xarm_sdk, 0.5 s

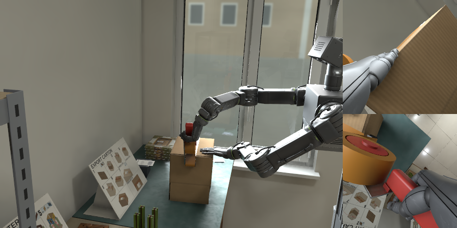R 670 26 1203, 92 -9 -38, -34 30 -89, 0, tips 20 29 105, 17 40 100, 8 23 83, -1 18 74, -11 21 71. L 531 -163 1017, 45 -18 -87, -81 32 -49, 25, tips 46 -87 62, 22 -120 82, 4 -129 86, -15 -122 82, -34 -103 72. Base. Camera 425 1460 1714, 20 -94 -26, -98 -21 2
right.set_servo_cartesian([670.4, 25.6, 1202.6, -112.8, 14.2, -101.4])
right.set_gripper_position(0)
right.move_thumb(19.8, 29.2, 104.9)
right.move_index(17.2, 40.3, 99.7)
right.move_middle(8.2, 23.2, 83.1)
right.move_ring(-1.1, 17.9, 74.0)
right.move_little(-11.5, 21.3, 70.5)
left.set_servo_cartesian([530.9, -162.7, 1017.1, -150.9, -0.1, -111.2])
left.set_gripper_position(264)
left.move_thumb(45.9, -87.0, 62.5)
left.move_index(21.9, -120.2, 81.7)
left.move_middle(3.5, -129.0, 85.9)
left.move_ring(-15.0, -121.6, 82.0)
left.move_little(-33.8, -102.8, 72.2)
base.move(0.0, 0.0, 0.0)

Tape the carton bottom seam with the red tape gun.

right.set_servo_cartesian([666.7, 37.0, 1294.7, -112.5, 13.6, -101.4])
right.move_thumb(8.0, 40.2, 101.4)
right.move_index(16.2, 28.0, 92.9)
right.move_middle(11.2, 18.2, 73.1)
right.move_ring(1.0, 15.9, 67.4)
right.move_little(-7.3, 19.1, 64.0)
left.set_servo_cartesian([529.0, -161.1, 1051.3, -152.0, -0.1, -111.5])
left.set_gripper_position(237)
left.move_thumb(44.3, -88.2, 62.9)
left.move_index(22.0, -119.7, 81.7)
left.move_middle(3.6, -127.4, 86.7)
left.move_ring(-14.8, -121.3, 82.4)
left.move_little(-33.8, -104.5, 69.6)
